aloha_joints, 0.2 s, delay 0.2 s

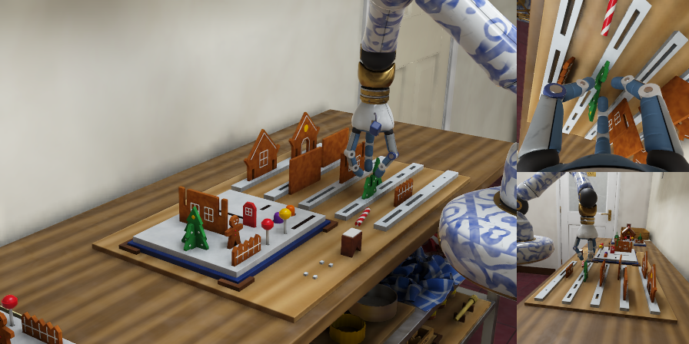R joints -12 44 -63 120 54 51 -59, 369 -237 864, 0 1 -100, 91 -41 0, 30, tips 0 -22 147, 20 11 147, -21 12 147. Torso joints 514. Camera 314 1274 1397, 18 -92 -34, -98 -20 1
[-0.207, 0.769, -1.097, 2.099, 0.939, 0.889, -1.037, 0.21, 0.000, -0.022, 0.147, 0.020, 0.011, 0.147, -0.021, 0.012, 0.147, 0.514]

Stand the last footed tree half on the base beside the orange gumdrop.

[-0.137, 0.826, -0.994, 2.108, 1.030, 0.815, -1.091, 0.08, 0.000, -0.016, 0.146, 0.014, 0.008, 0.146, -0.013, 0.008, 0.146, 0.514]
